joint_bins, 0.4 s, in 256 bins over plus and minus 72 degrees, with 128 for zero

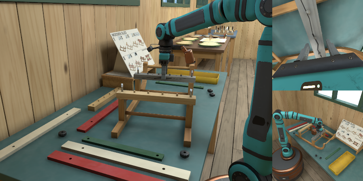R joints 42 -3 110 0 73 135, 470 -370 155, 0 0 -100, 5 -100 0, 56. Camera 275 813 482, 27 -91 -33, -96 -28 0

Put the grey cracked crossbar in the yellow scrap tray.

128 128 128 128 128 128 69
